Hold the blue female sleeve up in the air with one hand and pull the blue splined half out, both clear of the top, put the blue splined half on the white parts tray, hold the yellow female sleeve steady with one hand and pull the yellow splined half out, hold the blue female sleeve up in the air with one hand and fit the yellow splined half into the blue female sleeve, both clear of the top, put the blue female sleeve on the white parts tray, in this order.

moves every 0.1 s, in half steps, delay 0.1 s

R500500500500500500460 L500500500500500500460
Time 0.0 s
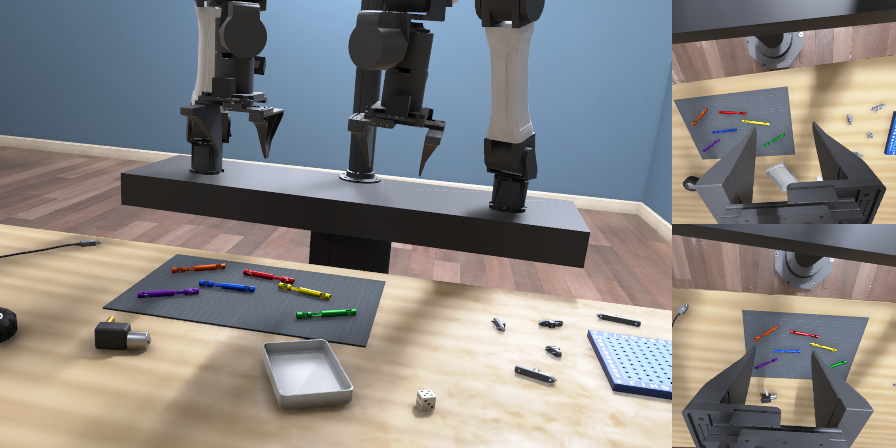C516 R464546497500600500597500477075 L522546482500600500597500476075

R499506496500492500460 L494504501499498506460
R500512490500482500466 L485510503495496515460
R499526477500464500500 L469518509491494531500
R502538466500444500500 L456524515488488546500
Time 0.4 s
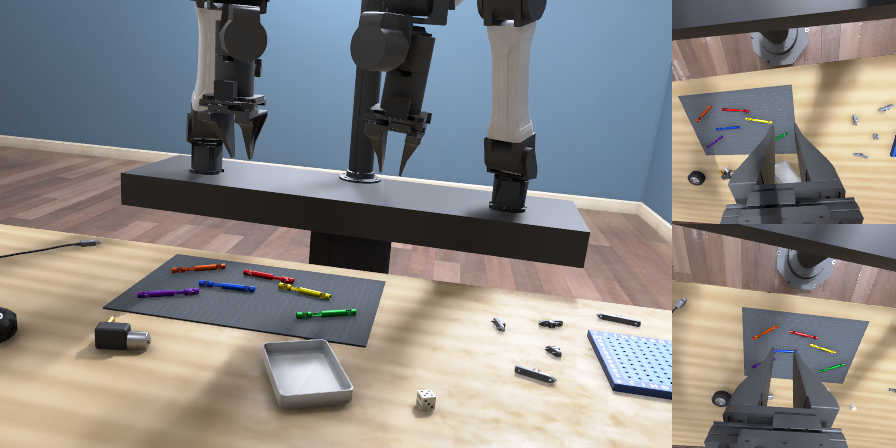C516 R464548496500600500599500485026 L520548483493600498597506478026

R504548456500430500500 L445528516487486559500
R506550454500426500500 L443528518486486562500
R506552454498424500500 L441528517488488565500
R506552456498424500500 L445528518490488563500
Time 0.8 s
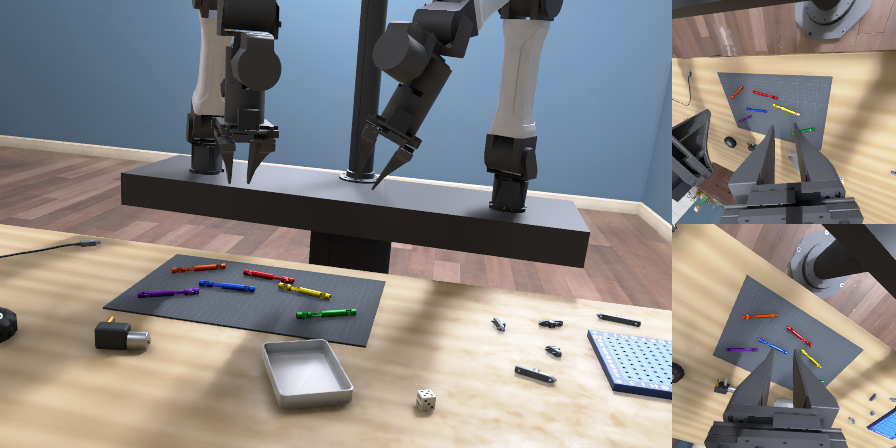C516 R464557487500600500595500532026 L509553485456588486589542484026

R504554456500426500500 L444528520490488563500
R504554454500426500500 L444526522492490564500
R504556454500424500500 L452520522494494556500
R506556454500424502500 L465514519497498542500
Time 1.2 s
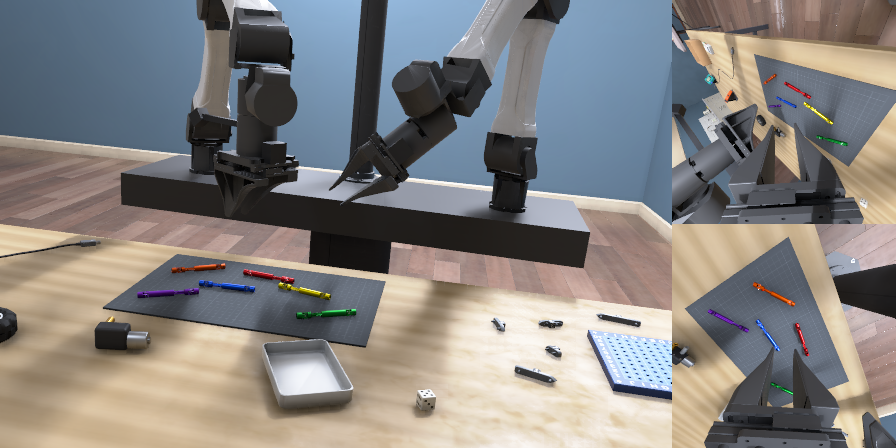C516 R465567479500600500566500575026 L498559488424561475565575486026

R506562456500428502500 L480508514499500524500
R505570460500430500500 L492506510
R503566470500448500500
R502552484500472500500
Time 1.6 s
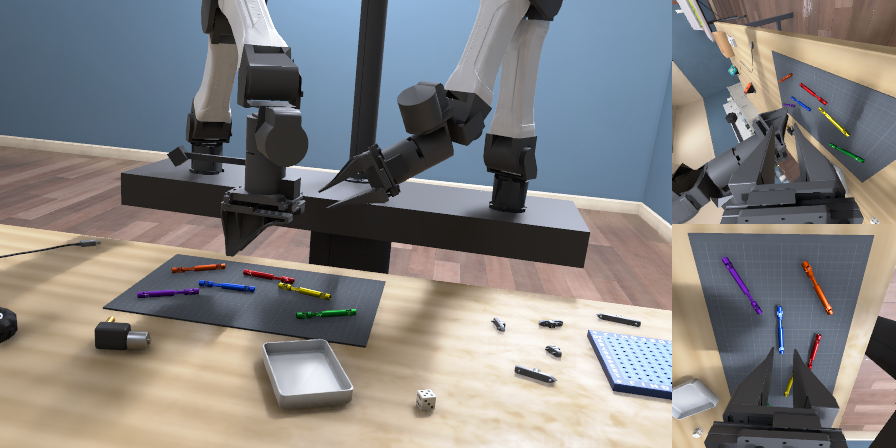C516 R466580470500600500523500597026 L494560490416548473553584485026

R501534496502488500500
hold
R501510504
hold
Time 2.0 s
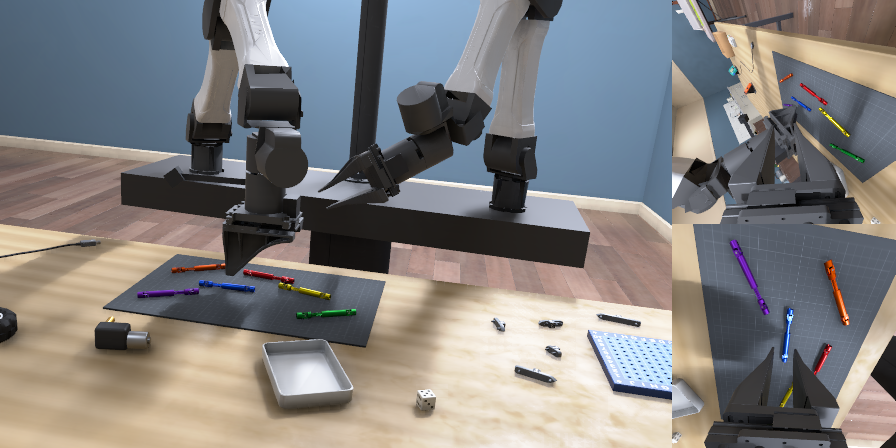C516 R466585469500600500515500599026 L494560490416548473553584485026

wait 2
R501516504
R503526505
R505532505500500498500
R505532505500500498494
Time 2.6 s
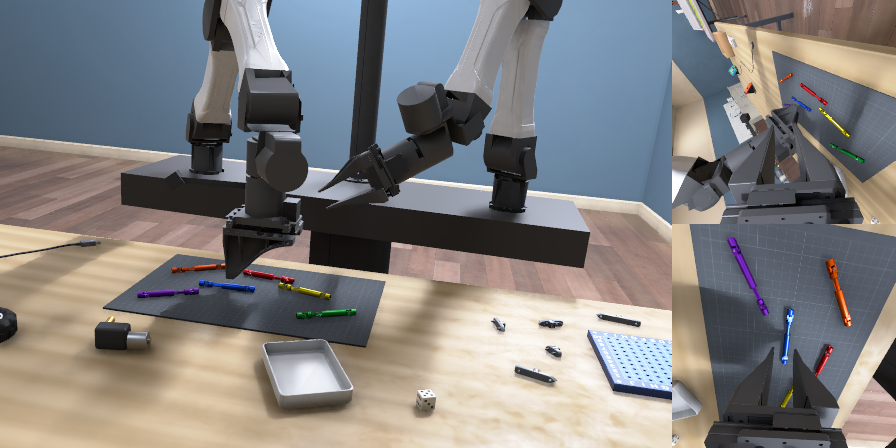C516 R466587469500600500515500599026 L494560490416548473553584485026

R503530505
R503526505502500500500
R503518505
R501510504
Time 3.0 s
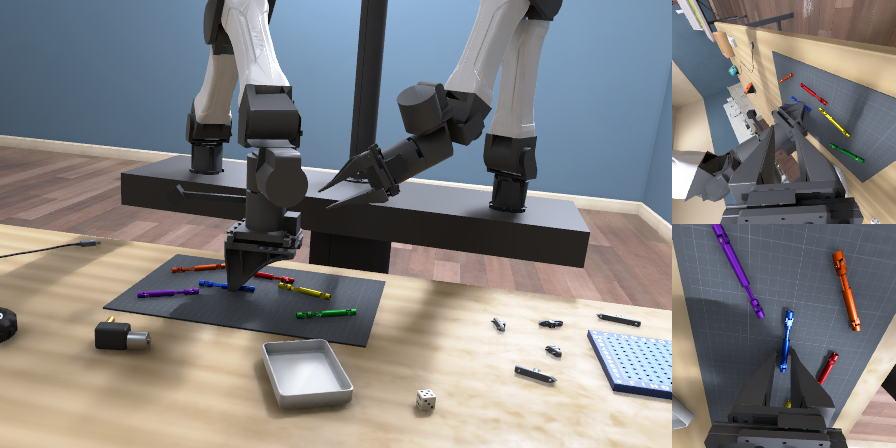C516 R467592469501600500515500599020 L494560490416548473553584485026

R501510504502500500480
hold
hold
hold
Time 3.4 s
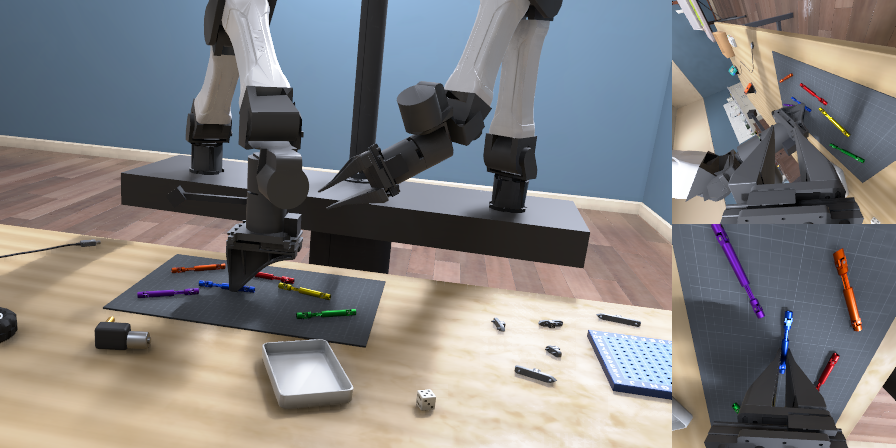C516 R467592469501600499515501599008 L494560490416548473553584485026

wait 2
R501496504 L482508508502500500500
R501478506502504498500 L461512510
R508452508500518492500 L448512511500498500500
R515428505496536483500 L449506507
R518426504493552476500 L464502504499498504500
